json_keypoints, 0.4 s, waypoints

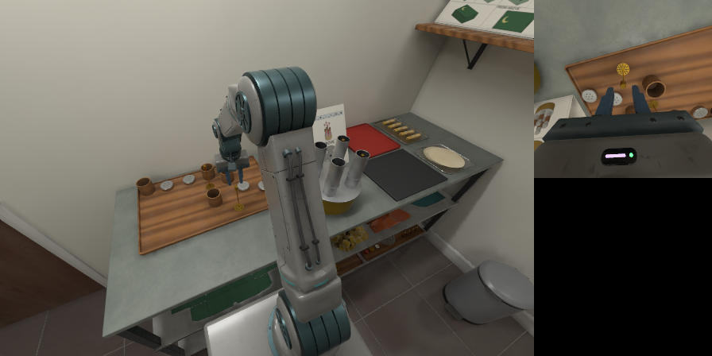R 553 11 991, 1 0 -100, 13 99 0, 32. Base. Head -23 44. Camera -2 118 1545, 66 -28 -70, -39 -92 0
{"arm": {"points": [551.8, 11.4, 1111.0, 549.5, -15.0, 991.1, 556.5, 36.6, 990.9]}, "base": [0.0, 0.0, 0.000], "head": [-0.403, 0.775]}

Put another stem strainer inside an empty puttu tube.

{"arm": {"points": [553.0, 10.1, 1079.5, 549.8, -15.9, 959.6, 556.7, 35.8, 959.5]}}
